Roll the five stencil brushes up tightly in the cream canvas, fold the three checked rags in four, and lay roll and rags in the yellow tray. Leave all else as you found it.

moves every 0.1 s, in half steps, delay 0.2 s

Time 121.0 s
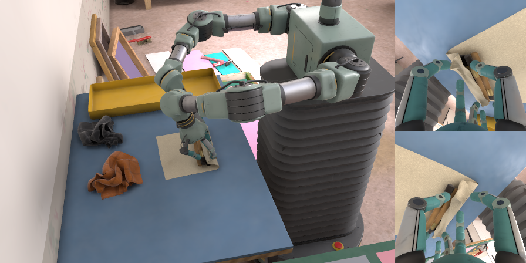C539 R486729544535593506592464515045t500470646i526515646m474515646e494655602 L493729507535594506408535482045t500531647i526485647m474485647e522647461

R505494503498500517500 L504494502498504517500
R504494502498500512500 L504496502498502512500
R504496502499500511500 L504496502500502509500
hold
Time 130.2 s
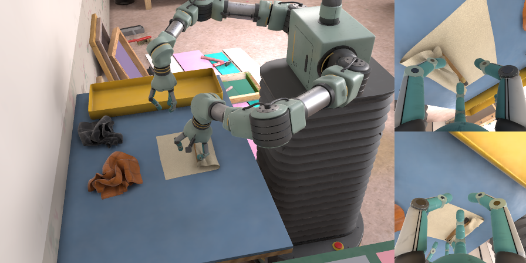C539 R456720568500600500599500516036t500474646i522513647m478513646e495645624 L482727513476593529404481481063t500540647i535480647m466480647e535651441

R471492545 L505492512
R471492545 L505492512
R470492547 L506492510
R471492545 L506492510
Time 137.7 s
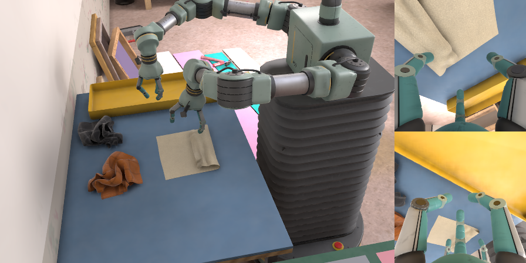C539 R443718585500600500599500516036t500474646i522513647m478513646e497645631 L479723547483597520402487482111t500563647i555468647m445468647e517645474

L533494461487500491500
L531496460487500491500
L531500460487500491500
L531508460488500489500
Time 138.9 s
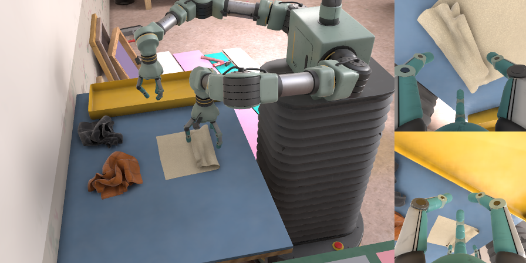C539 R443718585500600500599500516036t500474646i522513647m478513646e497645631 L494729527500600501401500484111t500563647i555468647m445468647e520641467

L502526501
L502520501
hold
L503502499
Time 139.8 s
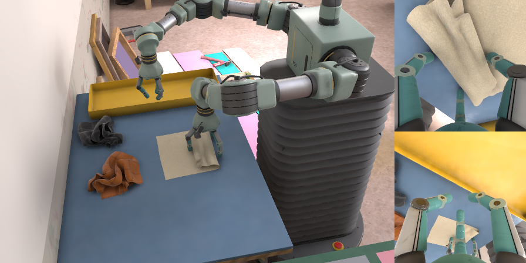C539 R443718585500600500599500516036t500474646i522513647m478513646e497645631 L495737526500600500401500484111t500563647i555468647m445468647e519647467

L500490500i496502500m503502500
L501490498
Lt500502500i498501500m502502500
L503494499t500497500i495503500m507504500
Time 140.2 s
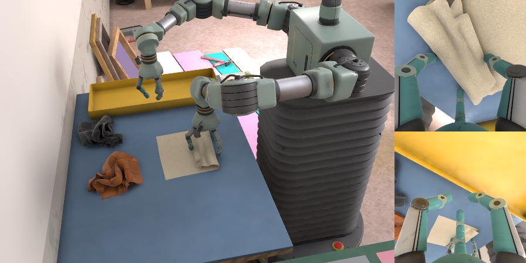C539 R443718585500600500599500516036t500474646i522513647m478513646e497645631 L494736526500600500401500484100t500558647i550471647m450471647e519647467

Lt500501500i499501500m502501500
Lt500495500i494504500m505503500
Lt500500499i502499500m497498500
Lt500500499
Lt500498500i497502500m503501500
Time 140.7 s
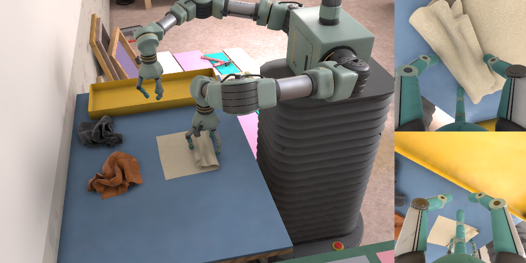C539 R443718585500600500599500516036t500474646i522513647m478513646e497645631 L494736526500600500401500484093t500557647i547473647m454474647e519646467

Lt500495501i496502500m504502500
Lt500494501
Lt500496500i498501500m502501500
Li496502500m504502500
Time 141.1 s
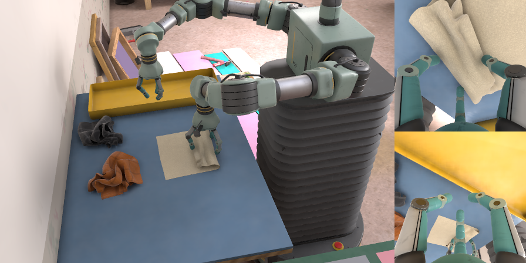C539 R443718585500600500599500516036t500474646i522513647m478513646e497645631 L494736526500600500401500484087t500553647i544474647m456474647e519646467

Lt500496499i493504499m507504499
L503500499t500495499i493504499m507504499
Lt500495500
L503502499t500496500i497502500m504503500
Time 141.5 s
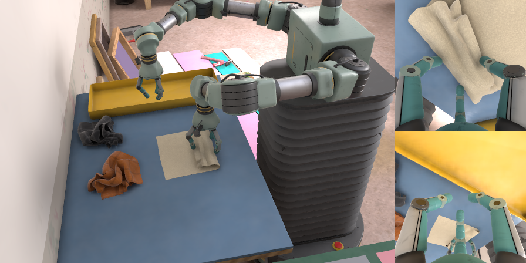C539 R443718585500600500599500516036t500474646i522513647m478513646e497645631 L494736526500600500401500484080t500550646i541476647m459476647e519646467

L503502499m502502500
L503504499502502501500
L503506499t500498500
L503506499
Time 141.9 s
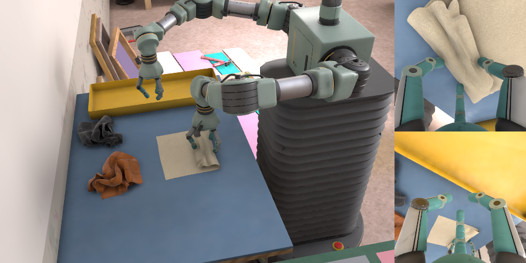C539 R443718585500600500599500516036t500474646i522513647m478513646e497645631 L494736526500600500401500484070t500546646i536479646m464479646e519646467

L503506499500500500500
hold
L503504499
hold
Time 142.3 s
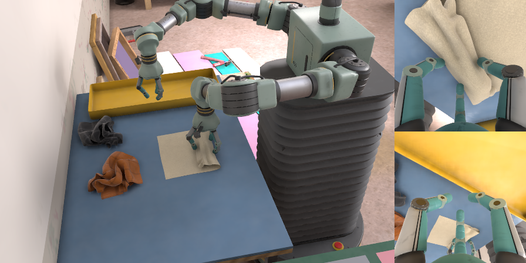C539 R443718585500600500599500516036t500474646i522513647m478513646e497645630 L494737526499600500401499484069t500545646i536479646m464479646e519647467

hold
hold
Li501500500
hold
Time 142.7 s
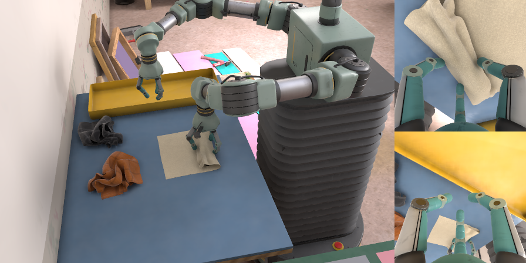C539 R443718585500600500599500516036t500474646i522513647m478513646e497645630 L494737526499600500401499484069t500545646i536479646m464479646e519647467

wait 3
Lt500500501m498500501
Lt500505501i506497501m494497501
Lt500510501i511494501m488494501
Lt500510500i512494500m488493500
hold
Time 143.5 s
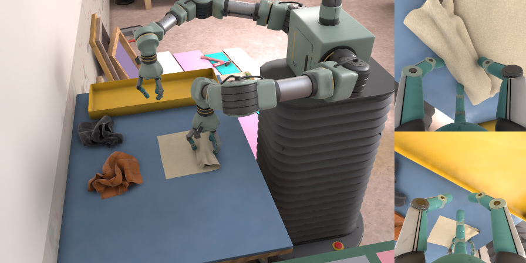C539 R443718585500600500599500516036t500474646i522513647m478513646e497645630 L494737526499600500401499484071t500546647i536478646m464479646e519647467

hold
hold
hold
hold
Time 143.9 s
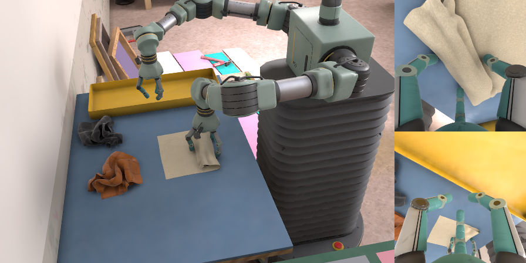C539 R443718585500600500599500516036t500474646i522513647m478513646e497645631 L494737526500600500401500484097t500556647i549472646m451471647e519647467

L503496499
hold
L503494499
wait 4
Rt500493500i506504500m494503500 L501486498
L501474498
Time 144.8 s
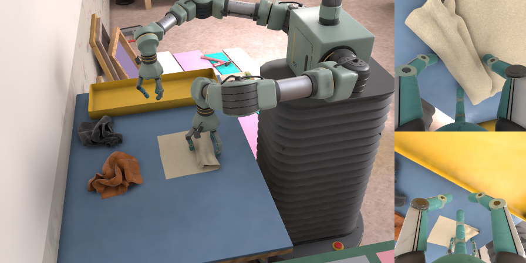C539 R443718585500600500599500516036t500474646i522513647m478513646e497645631 L494737526500600500401500484097t500556647i549472646m451471647e519647467

Rt500495500 L500458500
R504498497501498498500 L499448497
R509500484501492498500 L491446484500506500500
R516502467500484500500 L479452468500512500500
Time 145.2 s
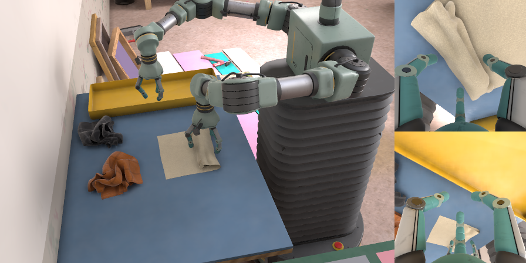C539 R443718585500600500599500516049t500467646i528516647m472516647e497645631 L494732526499600500401500484097t500556647i549472646m451471647e520645467

R520504452500478500500 L468466450500518500500
R523504442502474501500 L461476442500522500500
R524506440502472501500 L459484438500522500500
R526508441500472500500 L457488437500522500500
